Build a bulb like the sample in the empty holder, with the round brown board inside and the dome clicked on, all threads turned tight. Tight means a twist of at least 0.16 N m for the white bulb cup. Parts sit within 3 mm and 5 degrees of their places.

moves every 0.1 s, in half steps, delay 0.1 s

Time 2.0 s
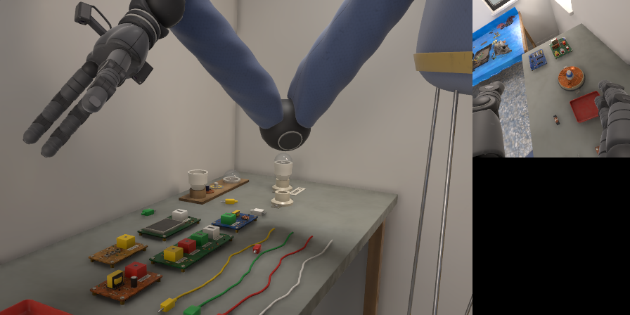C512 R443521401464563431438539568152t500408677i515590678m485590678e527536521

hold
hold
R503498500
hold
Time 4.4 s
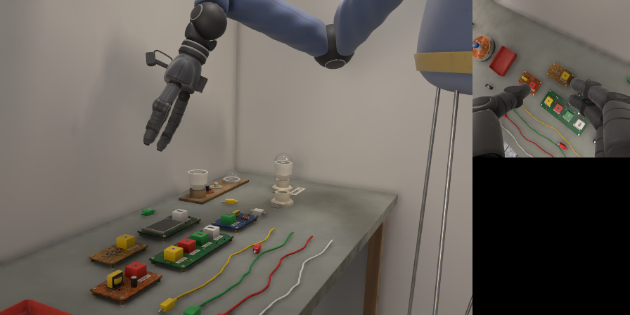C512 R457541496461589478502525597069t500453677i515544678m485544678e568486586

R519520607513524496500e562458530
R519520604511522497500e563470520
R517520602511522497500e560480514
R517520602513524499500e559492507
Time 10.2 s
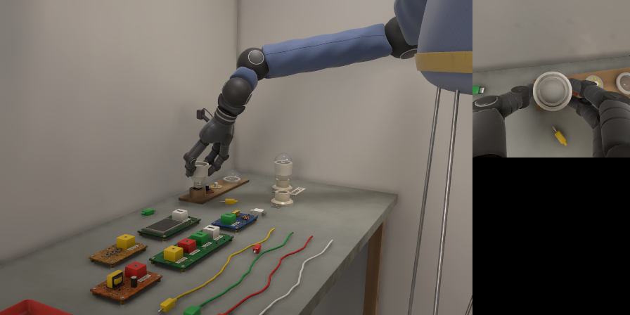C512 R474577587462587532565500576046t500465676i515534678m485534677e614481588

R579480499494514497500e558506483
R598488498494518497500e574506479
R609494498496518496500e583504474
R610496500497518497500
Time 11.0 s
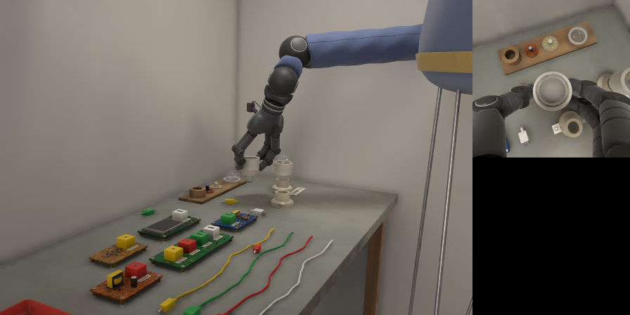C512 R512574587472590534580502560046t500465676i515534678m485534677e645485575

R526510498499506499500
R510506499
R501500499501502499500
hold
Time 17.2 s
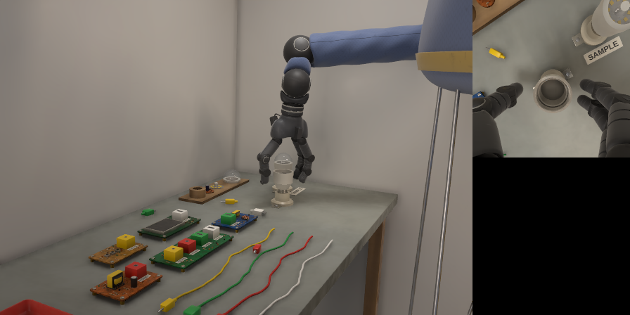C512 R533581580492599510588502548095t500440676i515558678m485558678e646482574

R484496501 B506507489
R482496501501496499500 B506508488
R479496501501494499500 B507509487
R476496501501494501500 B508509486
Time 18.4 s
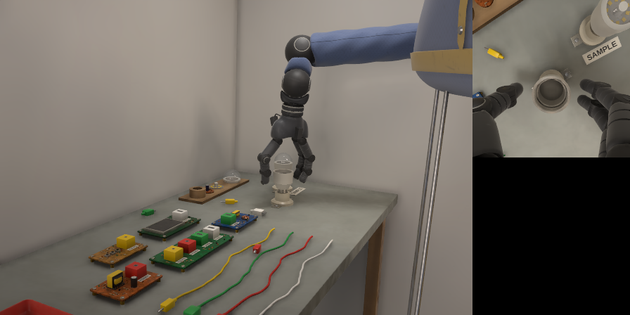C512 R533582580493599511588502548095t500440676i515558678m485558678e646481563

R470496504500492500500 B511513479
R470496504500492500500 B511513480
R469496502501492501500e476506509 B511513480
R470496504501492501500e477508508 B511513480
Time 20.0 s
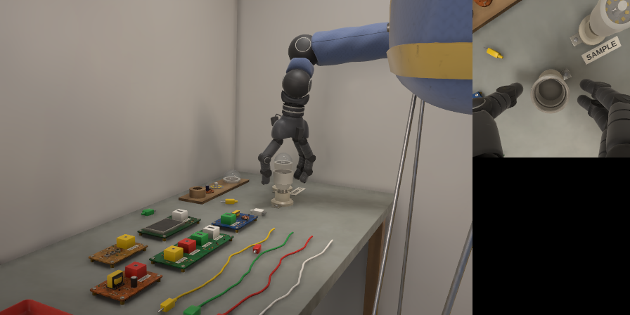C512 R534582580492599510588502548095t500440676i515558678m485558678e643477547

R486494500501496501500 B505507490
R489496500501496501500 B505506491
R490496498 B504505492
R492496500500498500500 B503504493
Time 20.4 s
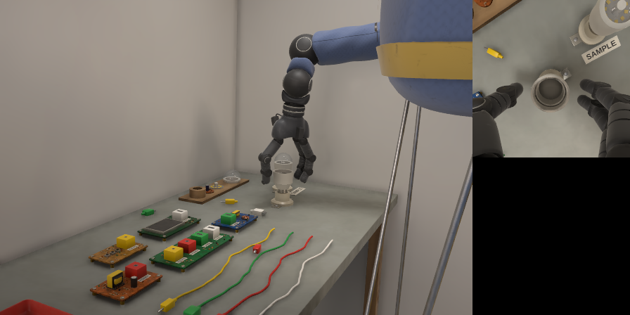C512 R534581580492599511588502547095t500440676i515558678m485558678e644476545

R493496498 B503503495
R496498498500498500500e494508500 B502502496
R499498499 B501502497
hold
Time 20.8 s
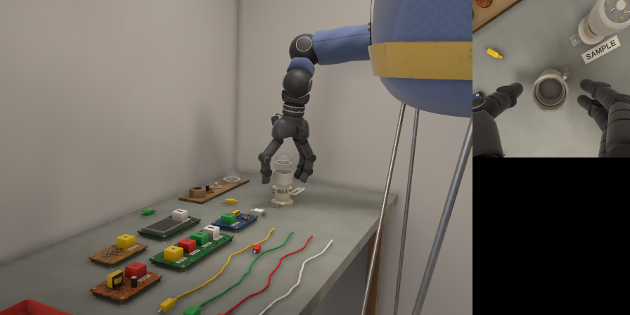C512 R534582580492599511588502547095t500440676i515558678m485558678e644476544

hold
R500496497
hold
hold
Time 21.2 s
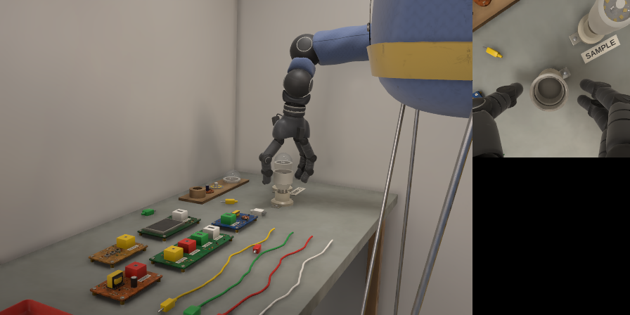C512 R534581580492599511588502547095t500440676i515558678m485558678e643476544

hold
R500496497497498497500t500505500i500496500m500496500e490484512
R497496497494494494500t500513500i500488500m500488500e478466526
R494496500492492494500i500488500m500488500e469456535
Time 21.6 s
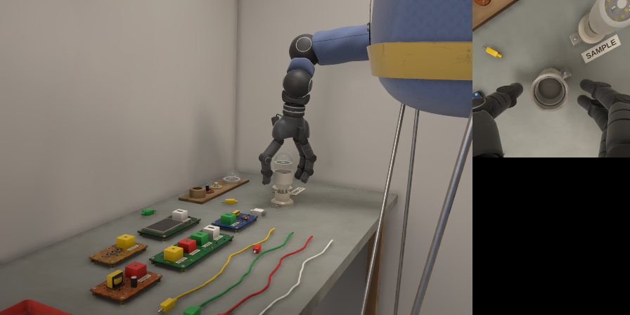C512 R534582580493599510588501548094t500441676i515557678m485558678e642475545

R497496500490492493500t500511500i500488500m500488500e467454535
R497494500492492494500i500494500m500494500e467456532
R499494499493494496500e468458528
R500496497496496496500t500502500i500497500m500497500e473464523
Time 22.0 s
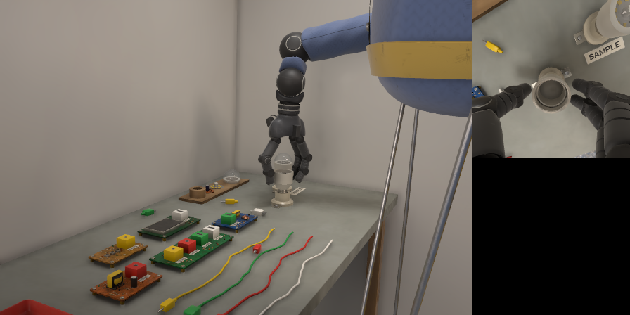C512 R533582580498600503584500553065t500456677i515543678m485544678e634462554

R500494500497496497500t500505500i500495500m500495500e478470518
Ri500495500m500495500e488486508
Rm500497500
Rt500509499i500493499m500493499
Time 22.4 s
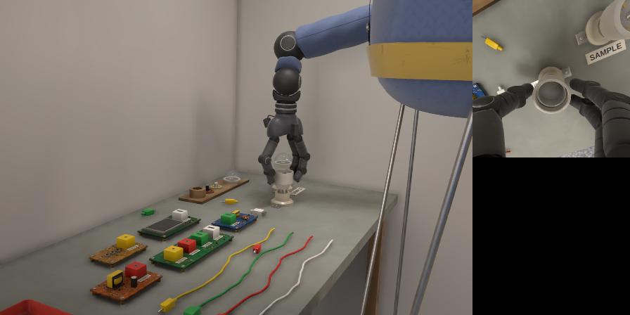C512 R533581581500600501583500555057t500460677i515539678m485540678e631457556

Rt500502500i500498500m500498500
Rt500506499i500495499m500495499
Rt500510498i500493499m500493499
Rt500513497i500491498m500491498
hold
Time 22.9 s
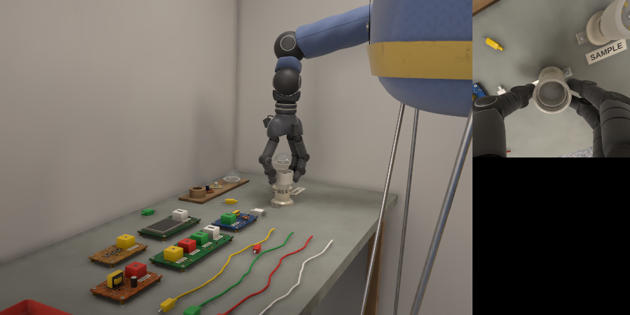C512 R533581580500600500583500555047t500465676i515534678m485534677e631457556

Rt500514496i500490498m500490498
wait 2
R503496497500542500500
R501496499499584501500
R501496499499596501500
R501496499500596500500e502546484
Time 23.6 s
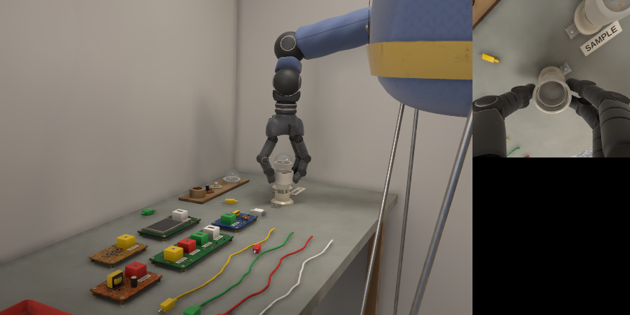C512 R533581581500600500598500517046t500465676i515533677m485533677e633463554

R503496500500598500500
R503496500500598500500
R503496500500596500500
R501496499500590500500e501504499
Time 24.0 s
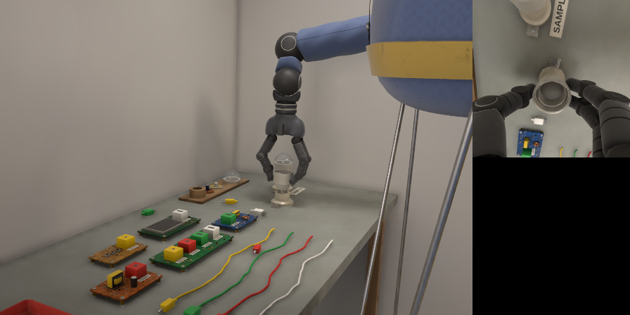C512 R533581581500600500584500445046t500465676i515533677m485533677e633472551

R503496500500584500500e498494504
R503496500500582500500
R503496497501582501500e503510494
R503496497501582501500e500490503
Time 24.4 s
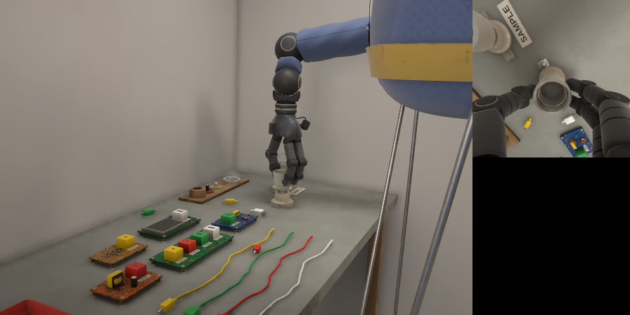C512 R533582581500600500533500405046t500466676i515533678m485534678e634472551

R504496499500582500500
R504496499500582500500
R503496497500584500500e500494503
R503496497500590500500e500486506
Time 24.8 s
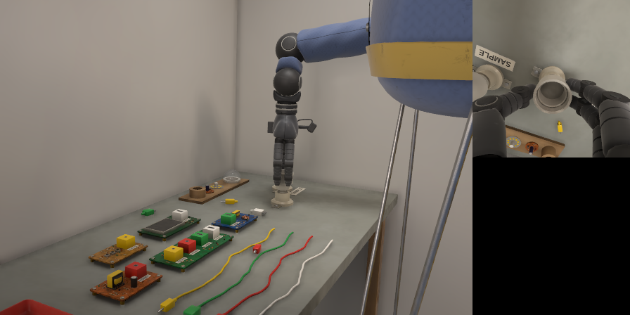C512 R533582581500600500478500403046t500466676i515533678m485534678e634473550

R503496497501594501500
R503496497501592501500e500500500
R503496497500586500500e497490506
R501496499500582500500
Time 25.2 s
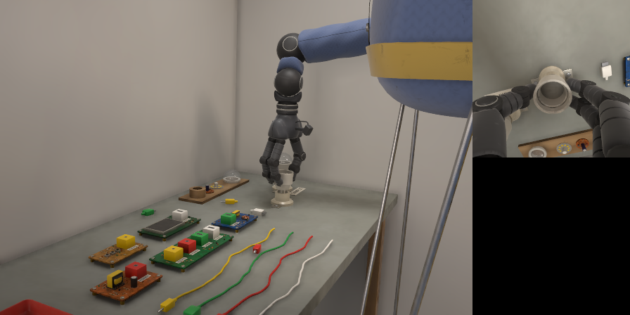C512 R534582581500600500415500447046t500466676i515534678m485534678e634470551

R501496499500582500500
R503496497500584500500e496494504
R501496499500584500500e496486507
R501496499500582500500
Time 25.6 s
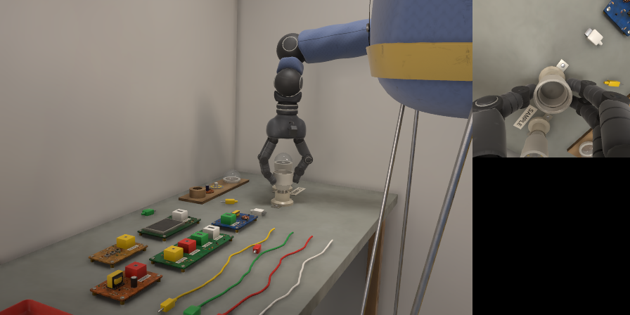C512 R534582580500600500400500508046t500466676i515534678m485534678e634471551

R501496499500582500500e497504500
R501496499500586500500e496490507
R501496499500592500500
R501496499500580500500t500508499i500493499m500493499
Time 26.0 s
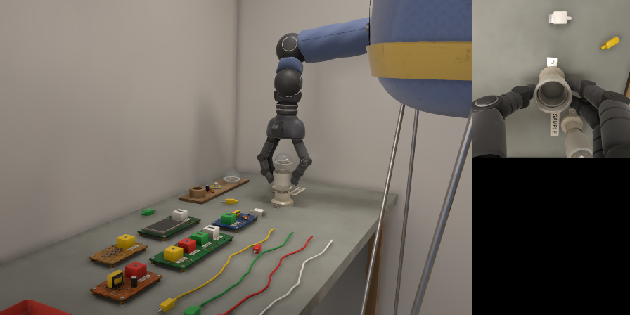C512 R533582580500600500426500567046t500466676i515534678m485534678e634472550

R501496499500544500500t500501500i500499500m500499500
Rt500499500i500501500m500501500
Rt500498500i500503500m500503500
hold
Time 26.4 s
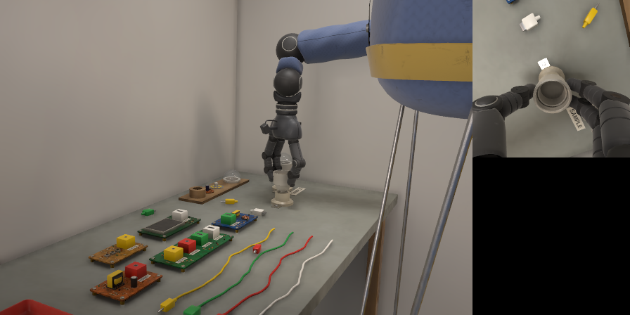C512 R533582580500600500449500586049t500464676i515535678m485535678e634474549

hold
R501496499500484500500t500497500i500503500m500503500
R501496499500446500500
R502496496501414499500
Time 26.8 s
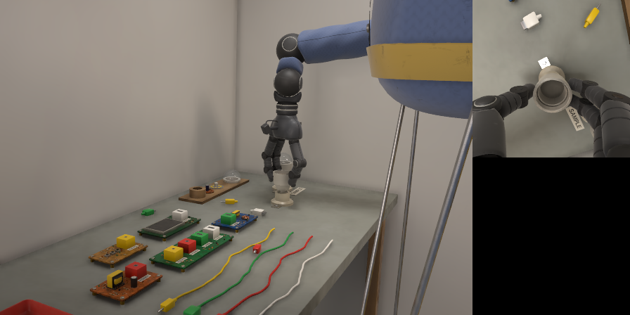C512 R534582580500600500439500580054t500462676i515538678m485538678e634472550

R502496496501404499500t500498500
R501496499500404500500i500501500m500501500
R503496500500404500500
R501496499500404500500t500499500
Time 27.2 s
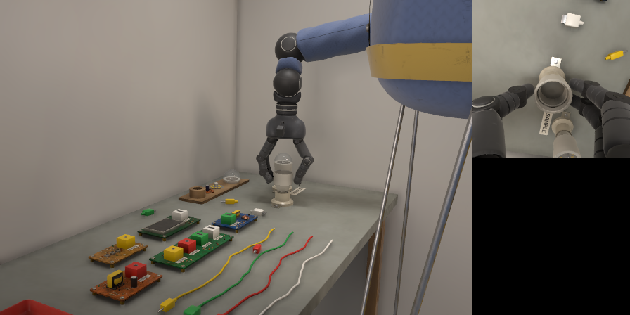C512 R534582580501600500404501527057t500460676i515539678m485539678e633466553

R501496499500402500500
R501496499500402500500
R499496499500404500500
R500496497500404500500
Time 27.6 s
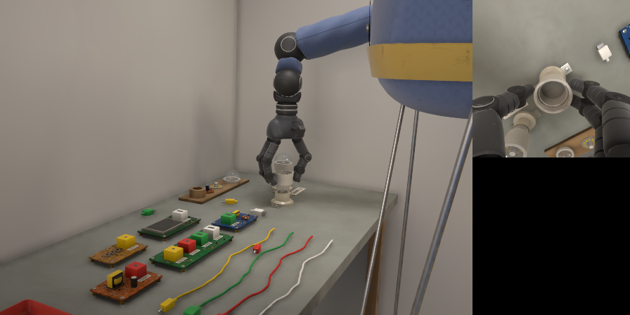C512 R534582581501600500416500446058t500459676i515540678m485540678e630454558

R500496497500404500500e483452517
R500496497500404500500
R500496497500404500500
R502496496500402500500
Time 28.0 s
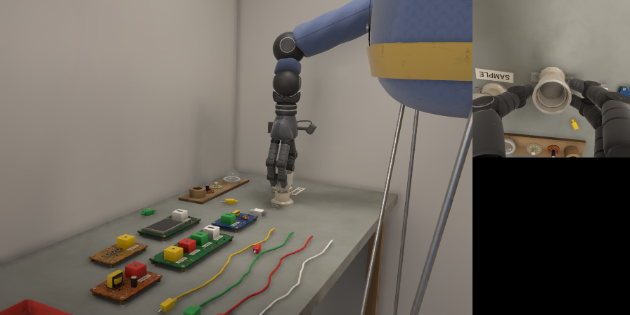C512 R533582581501600500475500403058t500459676i515540678m485540678e625443561

R503496497500402500500
R500494497499404501500e480462511
R500494497500406503500
R503496494501408501500
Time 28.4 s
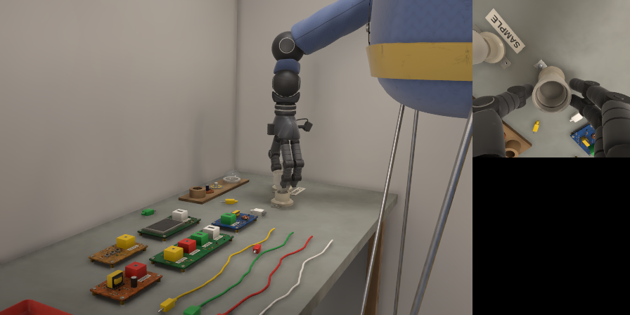C512 R533582581501600500540500408058t500459676i515540678m485540678e622436563

R504496496500408500500
R500494497500408500500
R502496496500408500500
R502496496501408501500
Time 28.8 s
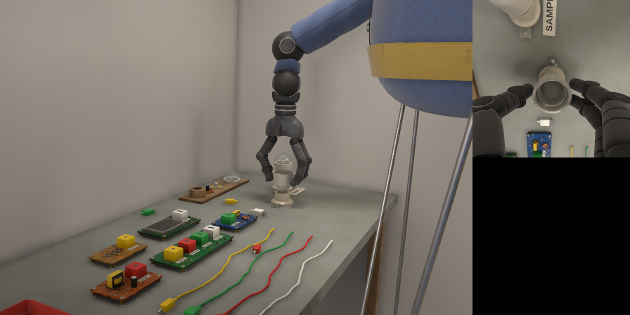C512 R533582581500600500590500457058t500459676i515540678m485540678e621434564

R502494496501408501500t500504500i500496500m500496500
R506496494500406500500t500505500i500495500m500495500
R504494496501406499500t500505500i500495500e484480507
R503494497501432499500t500505500i500499500m500495500
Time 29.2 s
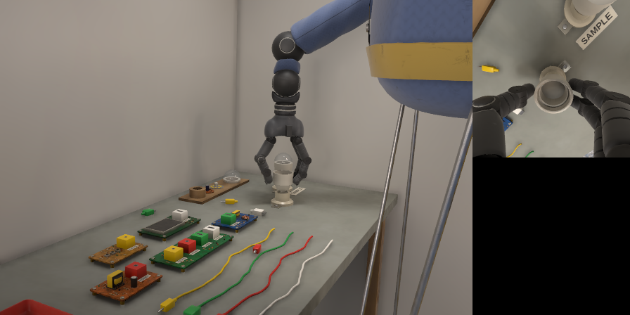C512 R533582580500600500593500536051t500463676i515537678m485536678e620433564

R502496496500472500500t500501500i500499500m500499500
Rt500505499i500495499m500496499
Rt500510497i500490498m500492498
Rt500512497i500489498m500490498
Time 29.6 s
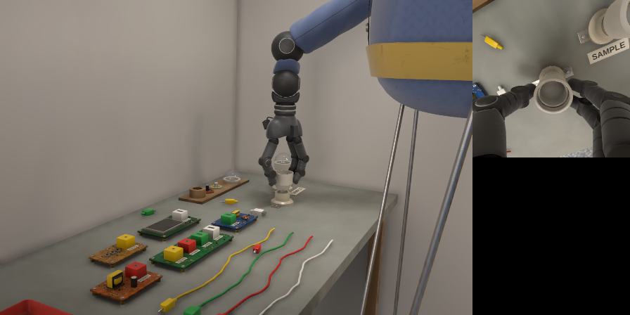C512 R533582580501600500583500555047t500465676i515536678m485535678e620432564

R503494497500524500500t500513497i500488498m500488498
R503494497500564500500
R501494499501588501500
R503494497501592501500e499498501
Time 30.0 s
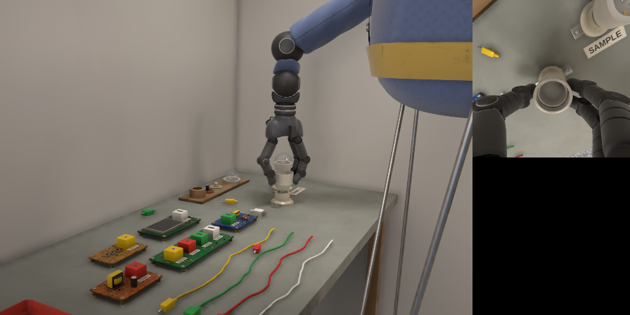C512 R533582581501600500597499526046t500466676i515534678m485534678e620433564

R503496497499592501500
R503496497499592501500
R503494497500594500500
R504494499500594500500e499498501
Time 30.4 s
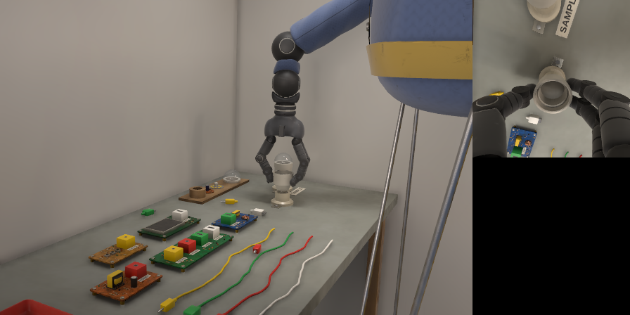C512 R533582581500600500590500456045t500466676i515534678m485533678e620433564

R506494497500592500500
R504494496500592500500e506508497
R504494496501594501500e506512497
R506494497500596500500
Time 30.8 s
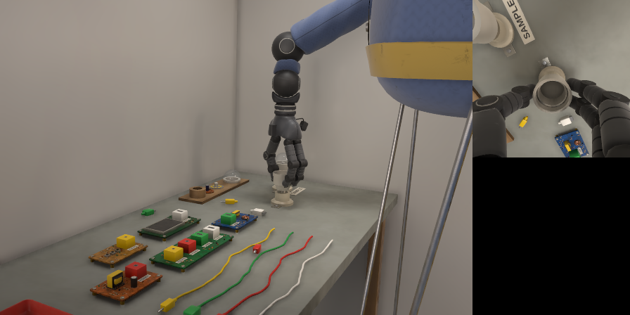C512 R533582581500600500547500412045t500466676i515534678m485533678e621435564

R506494497500598500500
R504494496500598500500
R504494496500596500500
R504494496500596500500
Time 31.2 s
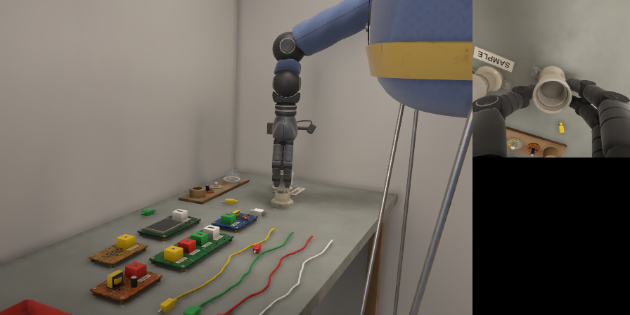C512 R533582581500600500465500406046t500465677i515534678m485533678e626444561

R504494496500598500500
R504494496500598500500
R504494496501596501500
R503494494501596501500
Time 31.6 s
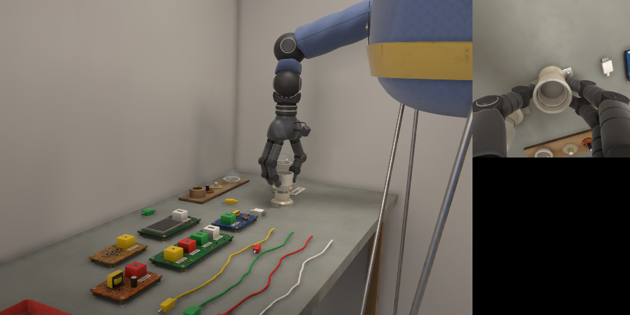C512 R533583581500600500410500456046t500466677i515534678m485533678e631455557

R503494494500596500500
R502494496500598500500
R502494496500598500500
R502494496499596501500
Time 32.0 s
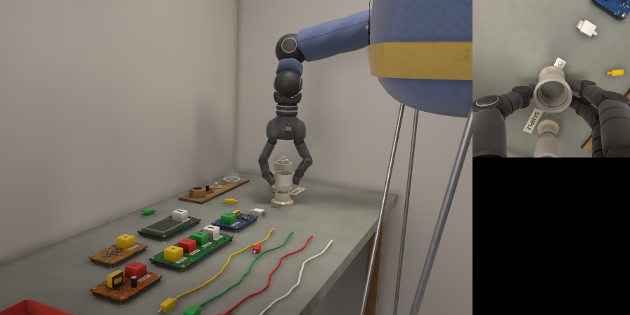C512 R534583581500600500402500520046t500466677i515534678m485533678e633463554

R500494497500596500500
R500494497500592500500t500510497i500491498m500492498
R500494497500560500500t500504499i500497499m500497499
Rt500499500i500501500m500501500
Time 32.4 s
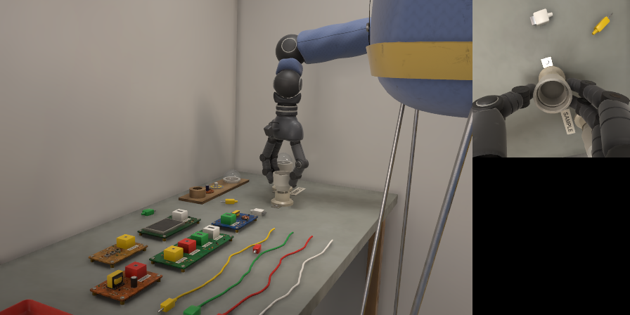C512 R533583580500600500445500583046t500466677i515534678m485534678e634473550

Rt500498500i500502500m500502500
R503494497500500500500t500497500i500503500m500503500
Ri500503500m500503500
hold
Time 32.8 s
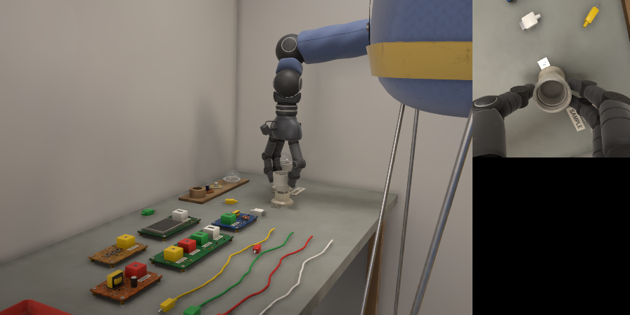C512 R534582580500600500448500586052t500462677i515537679m485536678e634472550

Rt500499500
R500496497501496501500t500497500i500502500m500503500
R500496497501462501500
R503496497501424499500
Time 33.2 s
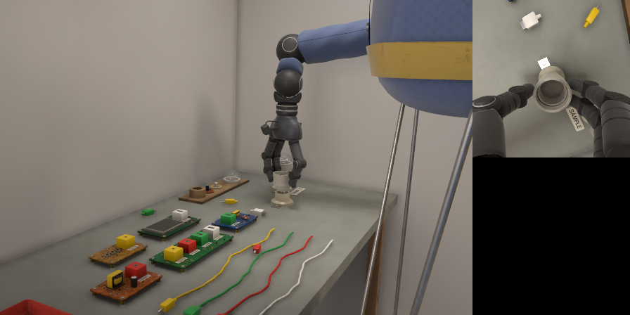C512 R533582580500600500438500578057t500460677i515539678m485539678e634471550

R503496500501406499500
R501498499500404500500
R501496499500404500500
R501496499500404500500
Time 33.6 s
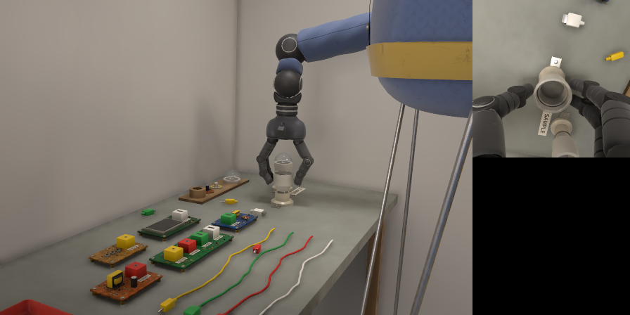C512 R534582580500600500401500517058t500459677i515539678m485540678e633462554

R501496499500402500500
R501496499500402500500
R500496497500404500500
R500496497500404500500
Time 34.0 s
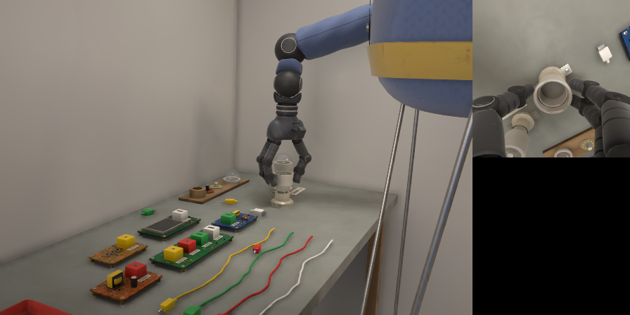C512 R534583581500600500412500452058t500459677i515539678m485540678e631455557

R500496497500404500500
R501496499500404500500
R500494497501404501500
R500496497501402501500
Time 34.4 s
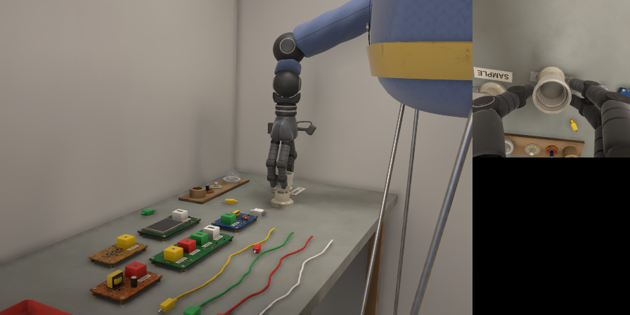C512 R533582581500600500477500403058t500459677i515539678m485540678e626442561

R502496496500402500500
R500494497500404500500
R500494497500406500500
R503496497500406500500e484476507
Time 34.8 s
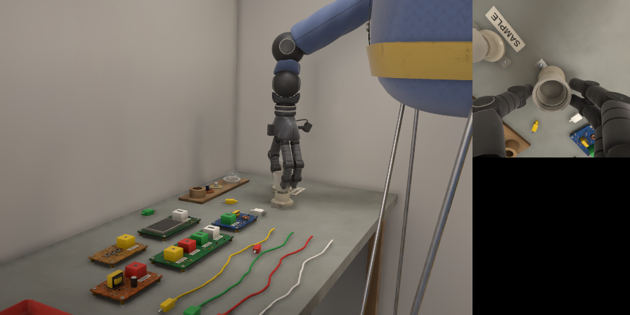C512 R533583581501600500549500413058t500459677i515539678m485540678e619432564

R503494497501408501500e494496503
R504494496501408501500
R504494496500408500500
R503496494500408500500
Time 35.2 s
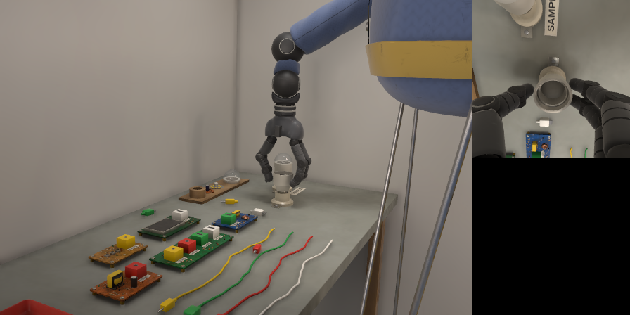C512 R533583581500600500591500459058t500459677i515539678m485540678e620433564

R499492496501406501500t500501500i500499500m500499500e499504501
R504496493500408500500t500505500i500494500m500495500
R509496495500408500500
R506492497500420500500t500505500i500494500m500494500
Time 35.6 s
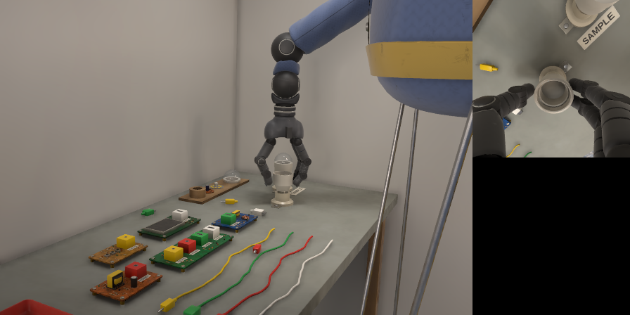C512 R532583580500600500596500529054t500462677i515537679m485538678e617430565

R504494496500456500500t500501499i500498499m500499499
R503492497501486501500t500504499i500496499m500497499
Rt500509498i500492498m500493498e514518498
Rt500513497i500489497m500489498e490488504
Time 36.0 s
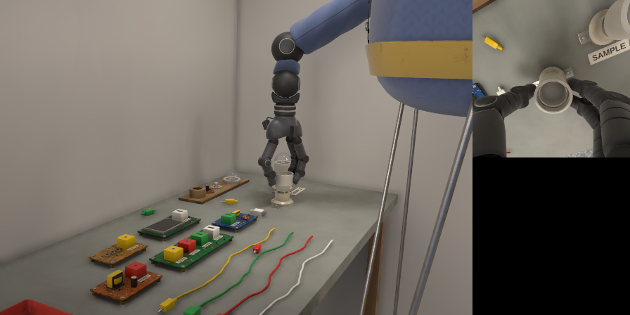C512 R533583580500600500583500556047t500466676i515535678m485535678e620433564

Re486484505
R502494496t500513497i500488498m500489498e493496504
Re494494503
hold
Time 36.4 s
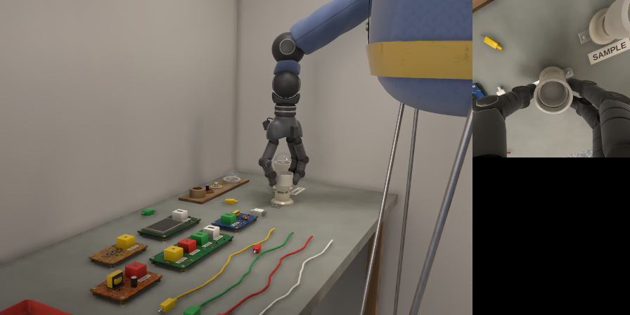C512 R533583580500600500583500555046t500467676i515535678m485535678e619432564

Ri500487497
R503494497500512500500
R503494497500548500500
R503494497500580500500
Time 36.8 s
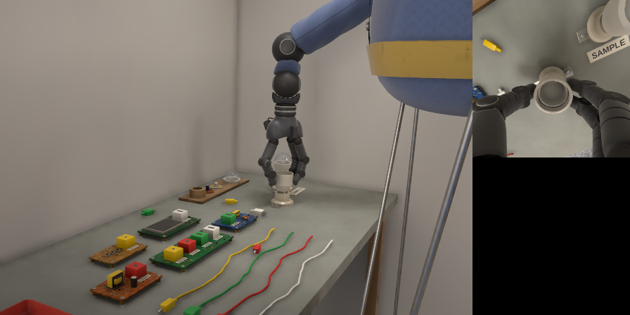C512 R533583580500600500588500548046t500467676i515535678m485534678e619432564

R503494497500592500500
R503494497500594500500e494494503
R503494497499592501500e500500500
R506494497499592501500
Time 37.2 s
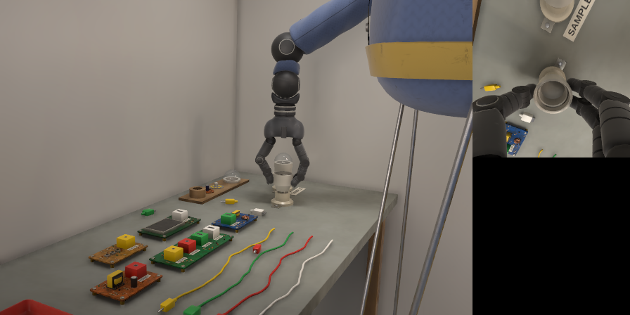C512 R533583581500600500598500480045t500466676i515535678m485534678e619431565

R506494497500594500500
R504494496500594500500
R504494496500592500500e496496501
R504494496500592500500
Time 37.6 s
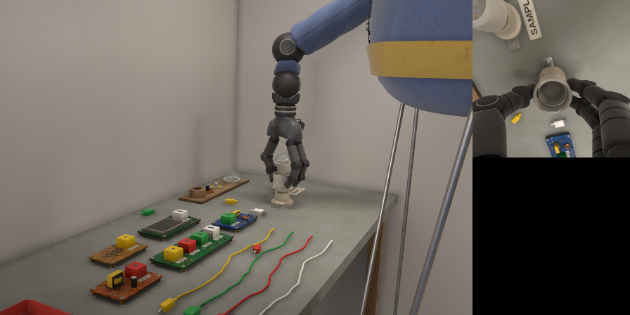C512 R533583581500600500553500415045t500466676i515534678m485534678e620433564

R506494494500594500500e503504500
R506494494500594500500e514518495
R506494494499592501500e509512497
R504494496499590501500e507512496
